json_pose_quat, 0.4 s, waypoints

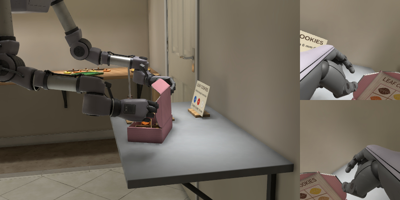R 534 -188 936, 45 81 -37, 89 -44 14, 12, tips 15 27 124, 22 65 125, 5 43 74, -11 40 65, -27 38 59. L 583 163 936, 22 -90 -37, -97 -19 -13, 10, tips 14 -28 124, 22 -63 125, 5 -44 72, -11 -40 64, -27 -37 58. Base. Camera 645 -1443 1247, -9 97 -21, 100 9 -3
{"right": {"position": [0.534, -0.188, 0.936], "rotation": [0.248, -0.681, -0.470, -0.504], "gripper": 0.012, "thumb": [0.015, 0.027, 0.124], "index": [0.022, 0.065, 0.125], "middle": [0.005, 0.043, 0.074], "ring": [-0.011, 0.040, 0.065], "little": [-0.027, 0.038, 0.059]}, "left": {"position": [0.583, 0.163, 0.936], "rotation": [0.314, 0.614, -0.555, 0.466], "gripper": 0.010, "thumb": [0.014, -0.028, 0.124], "index": [0.022, -0.063, 0.125], "middle": [0.005, -0.044, 0.072], "ring": [-0.011, -0.040, 0.064], "little": [-0.027, -0.037, 0.058]}, "base": [0.000, 0.000, 0.000]}

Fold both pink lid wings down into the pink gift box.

{"right": {"position": [0.532, -0.187, 0.936], "rotation": [0.250, -0.679, -0.473, -0.503], "thumb": [0.015, 0.028, 0.124], "middle": [0.005, 0.044, 0.074], "ring": [-0.012, 0.040, 0.065], "little": [-0.027, 0.038, 0.060]}, "left": {"position": [0.577, 0.162, 0.936], "rotation": [0.312, 0.616, -0.552, 0.467], "gripper": 0.012, "thumb": [0.015, -0.027, 0.125], "index": [0.022, -0.065, 0.125], "middle": [0.005, -0.043, 0.074], "ring": [-0.011, -0.041, 0.065], "little": [-0.027, -0.037, 0.059]}, "base": [0.002, 0.004, -0.006]}
